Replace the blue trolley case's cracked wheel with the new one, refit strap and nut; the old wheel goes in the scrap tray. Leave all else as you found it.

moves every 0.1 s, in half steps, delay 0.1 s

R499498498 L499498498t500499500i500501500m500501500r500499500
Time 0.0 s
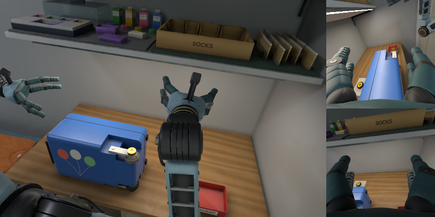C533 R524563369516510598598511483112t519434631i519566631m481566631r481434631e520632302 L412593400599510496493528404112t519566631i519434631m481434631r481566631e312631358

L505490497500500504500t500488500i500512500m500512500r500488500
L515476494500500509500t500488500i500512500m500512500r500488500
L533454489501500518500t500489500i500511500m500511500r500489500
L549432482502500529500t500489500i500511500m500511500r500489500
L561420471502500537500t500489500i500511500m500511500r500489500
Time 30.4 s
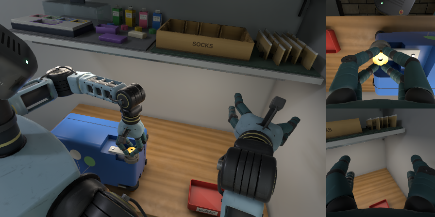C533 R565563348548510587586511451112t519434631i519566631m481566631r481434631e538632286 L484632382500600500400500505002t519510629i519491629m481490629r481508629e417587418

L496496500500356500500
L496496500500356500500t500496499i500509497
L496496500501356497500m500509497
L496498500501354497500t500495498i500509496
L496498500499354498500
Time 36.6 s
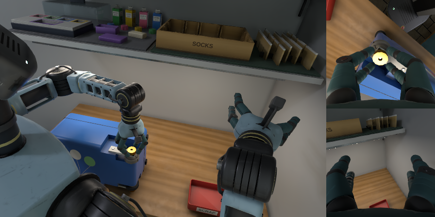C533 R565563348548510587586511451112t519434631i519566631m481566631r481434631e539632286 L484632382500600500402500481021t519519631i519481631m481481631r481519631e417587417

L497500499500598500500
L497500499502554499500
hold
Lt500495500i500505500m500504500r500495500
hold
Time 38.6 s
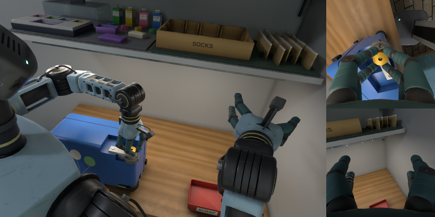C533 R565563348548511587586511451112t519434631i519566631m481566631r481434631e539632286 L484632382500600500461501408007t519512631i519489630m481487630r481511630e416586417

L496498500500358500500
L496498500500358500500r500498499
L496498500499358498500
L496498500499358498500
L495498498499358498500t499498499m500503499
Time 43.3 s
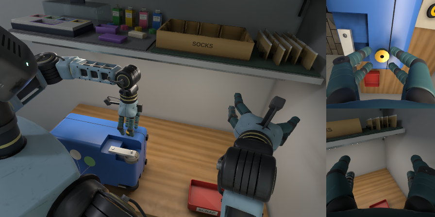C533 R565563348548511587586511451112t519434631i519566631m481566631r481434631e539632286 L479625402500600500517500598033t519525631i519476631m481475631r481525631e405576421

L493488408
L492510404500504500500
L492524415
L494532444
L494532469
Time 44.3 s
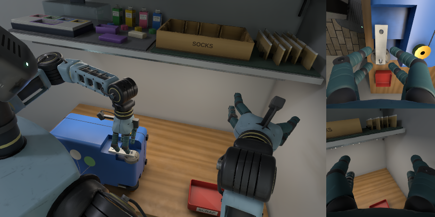C533 R565563348548510587586511451112t519434631i519566631m481566631r481434631e539632286 L478628383500600500520500598033t519525631i519476631m481475631r481525631e410576419

L497508499500502500500
L497520499
L500530500
L500534500500502500500
L498530501
L497526499
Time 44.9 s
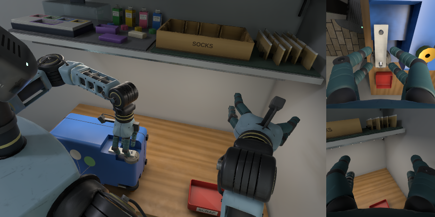C533 R565563348548511587586511451112t519434631i519566631m481566631r481434631e539632286 L479633383500600500521500598033t519525631i519476631m481475631r481525631e411579419

L496516497
hold
hold
Lt500495500i500505500m500505500r500495500
hold
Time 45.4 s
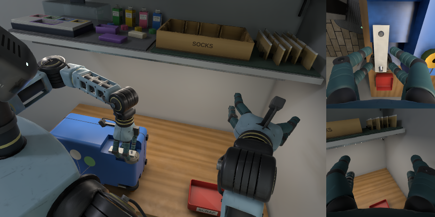C533 R565563348548510587586511451112t519434631i519566631m481566631r481434631e539632286 L479636383500600500521500598033t519525631i519476631m481476631r481525631e411580419

hold
Lt500494498i500508498m500508498r500492498
Lt500489496i500515495m500515495r500484495
Lt500489496i500517494m500516494r500483494
L497498499t500491497i500514495m500513495r500487495
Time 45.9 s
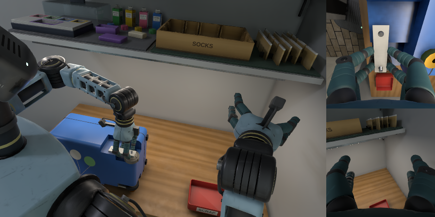C533 R565563348548511587586511451112t519434631i519566631m481566631r481434631e539632286 L479636383500600500521500598021t519518630i519481631m481481630r481519631e411580419

L497490499t500493498i500512496m500511496r500489496
L497480499t500494499i500511497m500510497r500491497
L497470499i500510496m500509497
L497464499t500495498i500509497r500492497
L497466499t500496498i500508497m500507498r500493498
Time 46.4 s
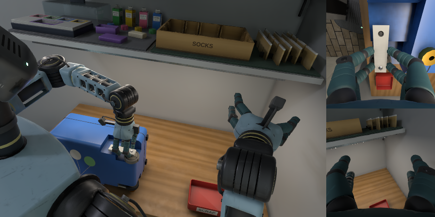C533 R565563348548510587586511451112t519434631i519566631m481566631r481434631e539632286 L479634383500600500521500598021t519519631i519481631m481481630r481519631e411579419

L496470500t500497499i500506498m500505498r500495498
L497478499t500495499i500507498m500507498r500493498
L497488499t500493498i500512496m500511496r500489496
Lt500492498i500513496m500512496r500487496
Li500512496m500511496r500488496
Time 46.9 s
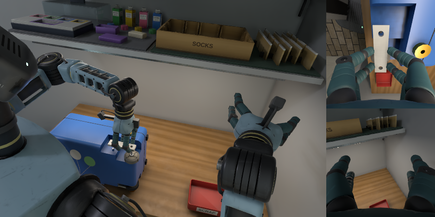C533 R565563348548510587586511451112t519434631i519566631m481566631r481434631e539632286 L479628383500600500521500598021t519519631i519481631m481481630r481519630e411576418

Lt500493498i500511496m500510497r500489497
Lt500494498i500510496m500509497r500490497
R496502505498500501500t500512500i500488500m500488500r500512500 L490498503500504500500t500495498i500509497m500508497r500492497
R497506515492500502500 L476498511500508500500m500507498r500492498
R494514535481498503500t500511499i500489499m500489499r500511499 L458496523500518500500m500508498
R491524558473498506500t500510499i500490499m500490499r500510499 L435494536500528500500t500493498i500511496m500510497r500489496
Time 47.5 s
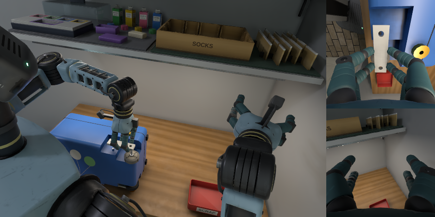C533 R565564350548514587586510451092t519446631i519554631m481554631r481446631e540630285 L476628384500600500525500597021t519519630i519481631m481481630r481519631e408576420

R481534577465496508500t500512500i500489500m500489500r500511500 L420490546500536500500t500492498i500513496m500512496r500488496
R471542592460496511500t500513500i500488500m500488500r500512500e536416482 L410488552500540500500
R456550598456494511500t500511500i500488500m500488500r500512500e540398489 L406488552500542500500
R444556597454492512500t500505500i500495500m500495500r500505500e539392508 L404490553500544500500t500493498i500511496m500511496r500489496
R432564592454492512500t500503500i500495500m500495500r500505500e535416547 L402490554501544502500t500494498m500510497r500490497
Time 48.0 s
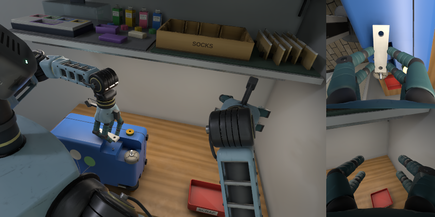C533 R559574369543541580588502452061t519463631i519539631m481539631r481461631e548612282 L458626395501600500551500586021t519519631i519481631m481481630r481519631e388578425

R421566585457492513500t500503500i500495500m500495500r500505500 L402490554501544502500i500510497m500509497r500491497
R410566577458492512500t500510499i500485498m500485498r500515498 L408494553501542502500t500495498i500509497
R400564571461490512500t500504500i500495500m500495500r500505500e507470608 L417502548499538503500m500508497r500492497
R392564560461490512500t500497500i500502500m500502500r500498500e502460595 L435512536499528503500
R389568548461490512500e500450578 L459522521501518502500t500493498i500511496m500510496r500489496
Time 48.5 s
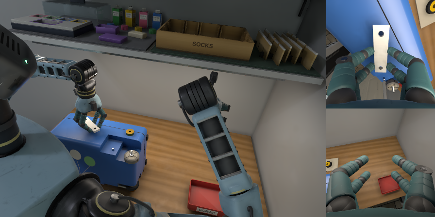C533 R541589385535567565590495457048t519468631i519532631m481532631r481468631e551603301 L440626405501600499573500568021t519519630i519481631m481481630r481519630e367582423

R389570534462488514500e495448569 L479528507t500491498i500514495m500513496r500486496
R387572524462488514500e494450560 L494528501t500490497i500515494m500514495r500485495
R386570513463488516500e491452558 L499520498t500495499i500508498m500507498r500492498
R383570503463488516500e487450555 L499512498500500500500t500501500i500499500m500499500r500501500e500504500
R382568492464486518500e484448550 Lt500503500i500498500m500498500r500503500e498508501
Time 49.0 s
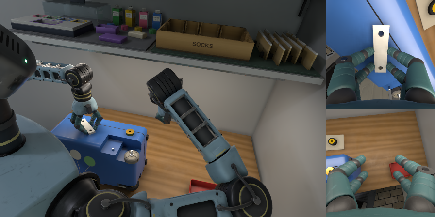C533 R517604390524585547594493466055t519464631i519535631m481535631r481465631e550592315 L438630406500600500576500565022t519519631i519481631m481481630r481519631e364584422

R380568482462486519500e482446546 Lt500504500i500495500m500496500r500505500
R382566472462486521500e479460548 Lt500507500i500491500m500493500r500508500
R384562464462486521500e474482556 Lt500509501i500489501m500491501r500509501
R395566462465486519500 Lt500509501i500489501m500490501r500509501
R410574470473490517500 Lt500507501i500491501m500491501r500508501
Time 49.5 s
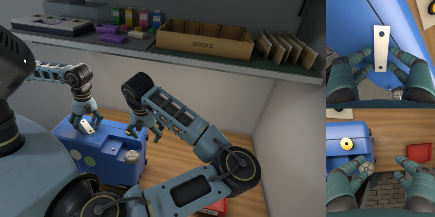C533 R493618384509597523597496476055t519464631i519535631m481535631r481465631e545585325 L438630406500600500576500565039t519528631i519473630m481473630r481527631e364584422

R434576479482492512500 Lt500505500m500493501
R458566491 Lr500505501
R477544496 Lt500497500i500503500m500503500r500497500
R489524497 Lt500488498i500515497m500515497r500485497
R495508498 Lt500480495i500527492m500527492r500473492
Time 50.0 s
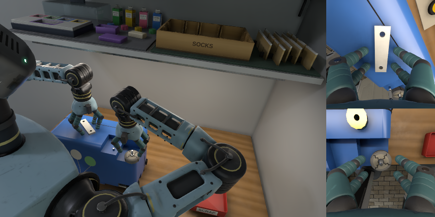C533 R484631382504599516598499480055t519464631i519535631m481535631r481465631e543591330 L438630406500600500576500565038t519527631i519473630m481473630r481527630e364584422

Lt500480493i500529489m500529489r500471489
Lt500490498i500514496m500515495r500484495
Lt500495500i500507499m500509498r500490498
Lt500501502i500498502m500500501r500499501
Lt500505502i500493502m500494502r500505502
